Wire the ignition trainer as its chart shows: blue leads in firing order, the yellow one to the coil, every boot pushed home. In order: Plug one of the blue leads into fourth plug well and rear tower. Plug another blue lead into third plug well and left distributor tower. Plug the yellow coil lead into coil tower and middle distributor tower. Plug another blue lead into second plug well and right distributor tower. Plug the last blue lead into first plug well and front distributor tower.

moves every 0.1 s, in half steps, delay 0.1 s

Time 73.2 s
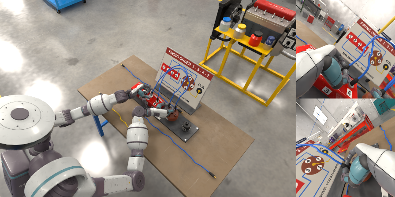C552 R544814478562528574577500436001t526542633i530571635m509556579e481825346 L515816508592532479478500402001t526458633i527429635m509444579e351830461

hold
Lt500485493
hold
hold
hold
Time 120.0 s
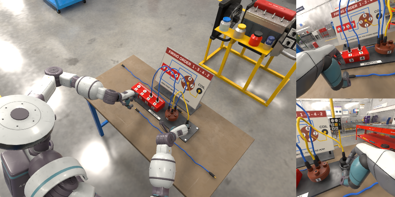C552 R557817430498581559598488519015t525533633i526583635m509554593e508801283 L479815483528596499450513414015t524467633i526417635m509446593e343766506

R567506404477482493500 L502522514505508512500
R569506405477482493500 L502520514504508513500
R568512407479484494500 L501524512504510513500
R570512410479484492500 L502522514505510512500
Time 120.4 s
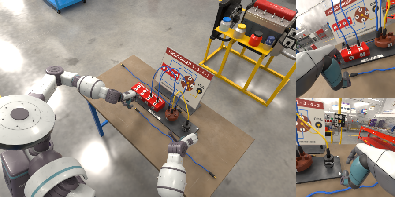C552 R569819410497590544594487533015t525533633i526583635m509554593e511786268 L479819486519598501444512418015t524467633i526417635m509446593e345764507

R570512410479484492500 L502524514505508512500
R572514411478484491500e505444460 L503522513504508513500
R572514411478484491500 L502522510504510513500
R571518413478484491500 L502522510504510513500
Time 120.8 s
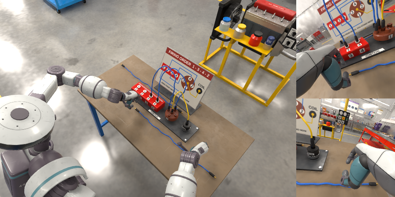C552 R584822391498595531588487545015t525533633i526583635m509554593e512775259 L479824489511599503438509422015t524467633i526417635m509446593e347764507

R571518413478482491500 L502522510505510512500
R571522413475482492500 L502522510505508512500
R570526415475482492500 L503524508505508512500
R567528417474480489500 L503524508503508511500e516494499
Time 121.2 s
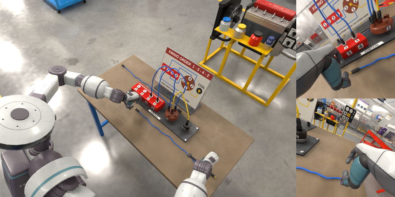C552 R598826373501599515581490557015t525533633i526583635m509554593e512769254 L479828491503600506432506427015t524467633i526417635m509446593e349764507

R561534419474480489500 L501522507504506509500
R551530431476484490500 L500516504504504506500
R537526449481488493500 L499514502502504505500
R518514473489492495500 L501506503
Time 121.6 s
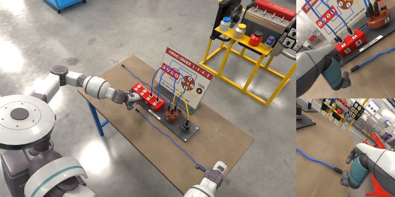C552 R609832358507600499573496568015t525533633i526583635m509554593e512767254 L479832492497600509429504430015t524467633i526417635m509446593e352764506

R507506490
hold
hold
hold
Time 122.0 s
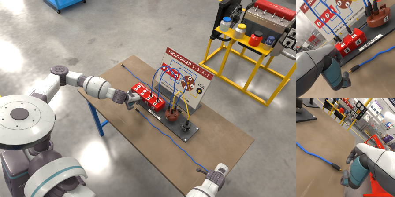C552 R611833355509600496571496570015t525533633i526583635m509554593e513767254 L479833492496600509428503431015t524467633i526417635m509446593e352764506

R500500500
hold
L501500498
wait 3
R490514511 L510514489500498500500
R478528520502502501500 L519526480
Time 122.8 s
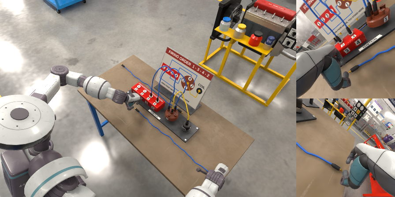C552 R611833355509600496571496570015t525533633i526583635m509554593e513767254 L480833492496600509428503431015t524467633i526417635m509446593e353764506

R476538526 L521536477500496500500
R484534519500502500500 L517530484
R488530510e502506505 L510526489
R493526505 L505524494e510506498
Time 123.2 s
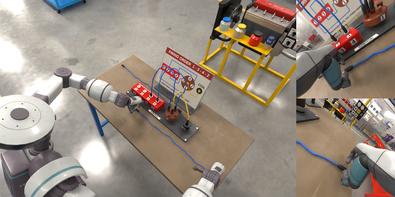C552 R607839359508600497572496569015t525533633i526583635m509554593e512770255 L483838489496600509430503429015t524467633i526417635m509446593e357768505

R497520501 L501524498
R499522502 L500520500
R501516498 L500514500
R500510500
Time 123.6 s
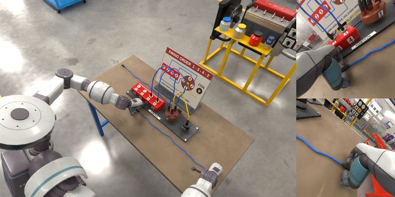C552 R606844360509600497572496569014t525533633i526582634m509554593e512771256 L484843488496600509430504429015t524467633i526417635m509446593e359769504

Ri500501501 L500510500
Rt499499501 Li500501501
Ri499501502 Li500500501
Rt500502501i500498501 Lt501496499i501503499m500500498
Rt500504501i500496501 Lt501491498i501508498m500501496
Lt502486496i502512496
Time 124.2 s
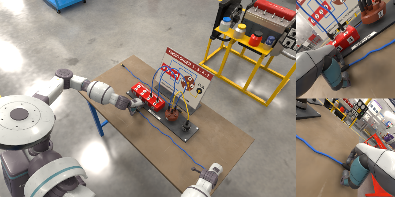C552 R606844360509600497572496569014t524534633i526582635m509554593e512771256 L484843488497600509430504429014t524466633i526417634m509446593e359770504

Ri500496501 Li501510497m500500496
Ri500496501 Lt501492498i501507498m500500496
Rt500502500i500496500 Li501507498m500500496
Rt500502500i500496500 Lt500493498i501508498m500500496
